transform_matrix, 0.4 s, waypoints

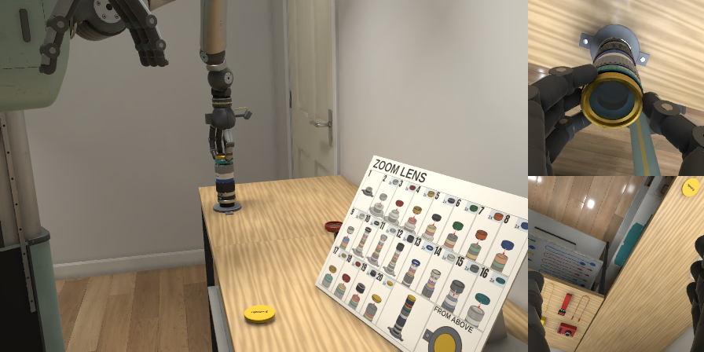R 515 45 1348, 0 0 -100, 0 100 0, 126, tips 0 -75 145, 23 74 147, 0 74 147, -23 74 147. L -127 681 1024, -1 -1 -100, 96 -29 0, 47, tips 0 30 144, 23 -24 146, 0 -35 147, -23 -27 146. Base. Camera 1231 -270 1363, -75 61 -24, 64 77 -5
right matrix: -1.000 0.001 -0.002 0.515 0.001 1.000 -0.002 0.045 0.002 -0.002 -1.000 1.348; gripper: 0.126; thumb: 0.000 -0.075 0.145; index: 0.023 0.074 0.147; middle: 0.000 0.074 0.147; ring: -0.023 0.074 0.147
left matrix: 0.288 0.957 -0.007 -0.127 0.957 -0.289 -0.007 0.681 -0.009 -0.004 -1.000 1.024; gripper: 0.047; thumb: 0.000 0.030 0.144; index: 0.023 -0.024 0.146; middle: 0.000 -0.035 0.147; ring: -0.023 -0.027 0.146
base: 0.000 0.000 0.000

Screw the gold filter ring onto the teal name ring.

right matrix: -1.000 0.001 -0.003 0.515 0.001 1.000 -0.002 0.045 0.003 -0.002 -1.000 1.348
left matrix: 0.288 0.957 -0.007 -0.127 0.957 -0.289 -0.007 0.681 -0.009 -0.005 -1.000 1.021; gripper: 0.032; thumb: 0.000 0.010 0.138; index: 0.023 -0.017 0.144; middle: 0.000 -0.019 0.144; ring: -0.023 -0.018 0.144
